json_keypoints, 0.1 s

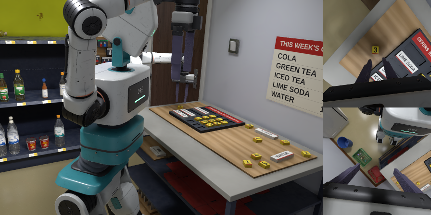R 340 -153 424, 0 0 -100, 0 100 0, 128. L 146 690 78, -2 2 -100, 98 21 -2, 40. Base. Camera 536 -972 584, -28 91 -31, 95 31 5
{"right": {"points": [339.8, -153.4, 543.9, 339.9, -227.2, 423.8, 339.7, -79.2, 424.0]}, "left": {"points": [148.7, 688.0, 197.6, 175.7, 696.3, 77.2, 117.1, 683.9, 78.1]}, "base": [0.0, 0.0, 0.000]}

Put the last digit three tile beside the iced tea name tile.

{"right": {"points": [339.9, -153.3, 543.9, 340.0, -227.2, 423.9, 339.8, -79.2, 424.0]}, "left": {"points": [137.7, 716.2, 186.0, 167.3, 719.7, 66.0, 107.6, 715.4, 66.0]}}
